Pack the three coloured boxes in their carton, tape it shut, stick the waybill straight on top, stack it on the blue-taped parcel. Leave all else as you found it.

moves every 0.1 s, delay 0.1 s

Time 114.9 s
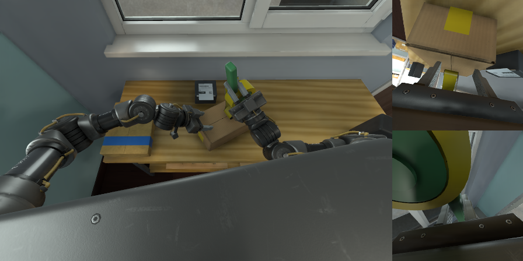C562 R525589348444459572417533454022e624607293 L511641342571563530459502591072e401600302

R449510471505500489500e462530499 L488500541508515482500
R447512469506499488500e459531497 L491502531506511486500
R446514469507499487500e458530494 L495507516503506492500
R446515469507499487500e456528491 L498510506
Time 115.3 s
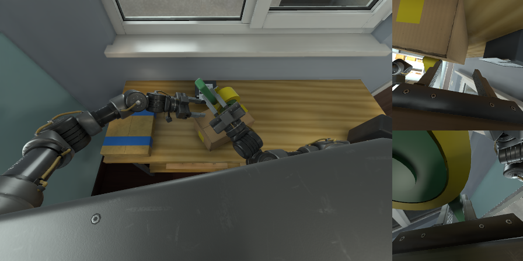C562 R505592337438462569424550458022e609619292 L506641358590540517481500598072e401599302

R447516469506499487500e456525490
R450516470506499488500e457522489
R458515476504500491500e462518489 L500506499
R469511483502500495500
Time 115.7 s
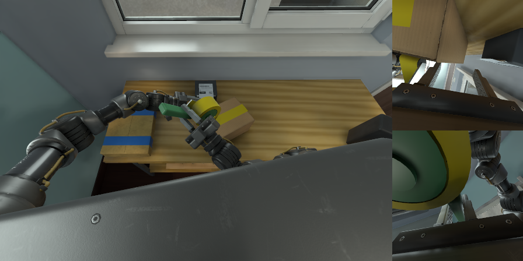C561 R483598324430468564437569465022e591630289 L506642361592537516483500599072e403599303

R480509489500499498500
R489508494
R497512499
R502515502
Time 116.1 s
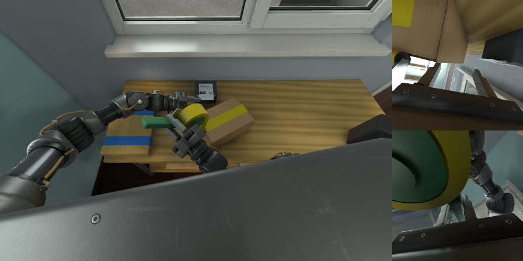C561 R473602318428471563441573466022e582633286 L506642361592536516483501599072e403600303

R505518504
R505518504
R504518504
R504516504502501497500
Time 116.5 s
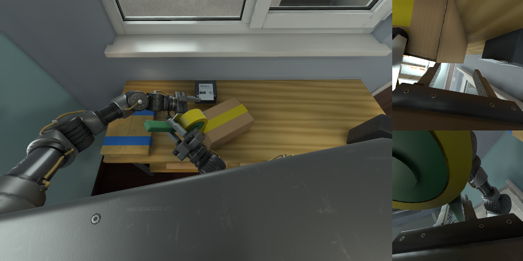C562 R473609318429470563439571465022e583634283 L506642361592536515483501599072e403600302

R509507507500501501500
R516497510497501505500
R523488514494500510500e514494505
R525484516493500512500e514494505 L500504499
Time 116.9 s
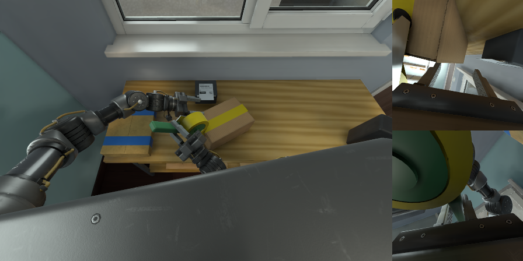C562 R476612320431468565434566463022e585634282 L506642361592536515483501599072e403600302

R514487509496500507500e506497503 L500499500
R498491500e495501500 L500493500
R486490493502500499500e485504499 L501487500
R482489489e480506497 L500486499
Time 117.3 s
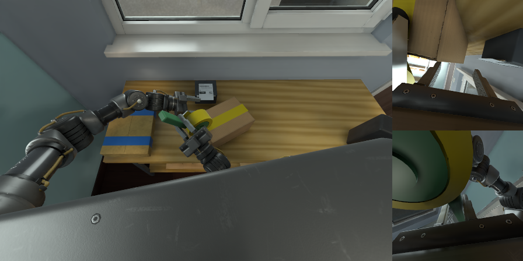C562 R480607323435465567427554458022e586633281 L506641360591537515483501599072e402599302

R487492492e486504498 L499491498
Re495501499
hold
L501500501
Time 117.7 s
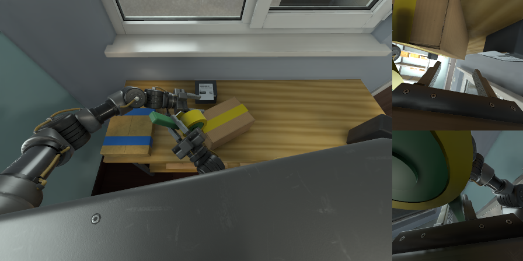C562 R476604320435464567427554459022e581635281 L506637360591538516483500599072e401597303

R500500500501500499500
R499499499
L496498499
L489495498
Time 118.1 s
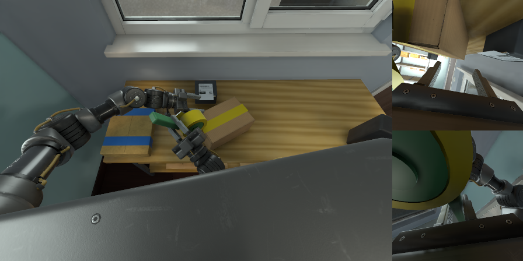C562 R476604320435464567427554459022e581635281 L506637360591538516483500599072e401597303

L477488496
L462481493
R499494499 L465485497508503500484
R499485499 L486500507522506499500
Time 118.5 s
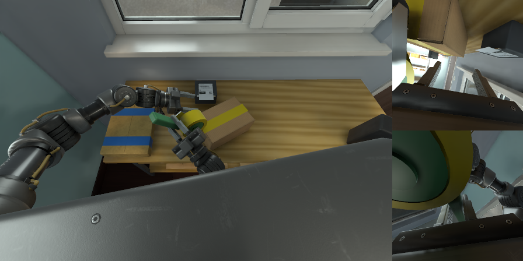C562 R475604320435464567427554459022e581635280 L496633359591538516483500598072e392595300

R499473505 L507514516533508499500
R499460515e487496519 L518523520539509499500
R498461530e489491533 L520526521543508500500
R499476546e498483544 L518527521544506501500
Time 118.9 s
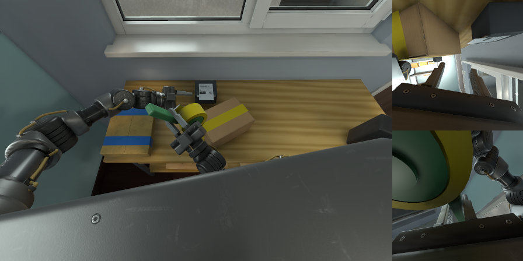C562 R475593323435464567427554459022e578634284 L496636364594529520493459591056e394597300

R509488556e516476546 L514525518539504501500
R527494556500500498500e537469541 L512520513530502501500
R543498549497499495500e555462533 L508512507518500501500
R552500539495497493500e568454525 L505504502508500501500
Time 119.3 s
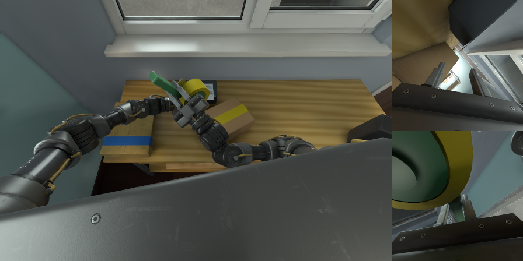C562 R479587343435464567427554458022e585625301 L502646371595517526499417556056e408602301

R556501533493496490500e575444519
R556503529490495487500e577432513
R558505528488494485500e576420505
R559506526488494485500e568417494
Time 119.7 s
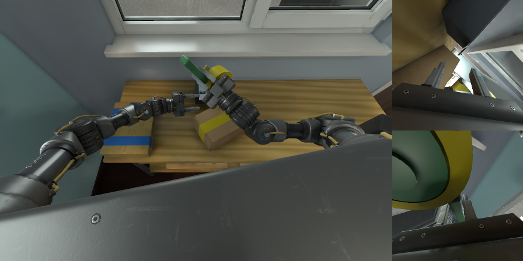C562 R502588359428481566437557448022e614603310 L503647372595516527500413550056e409603302

R561506524488494485500e557420484 L500500499
R560507522487494485500
R562508521486494485500
R562509520487495485500
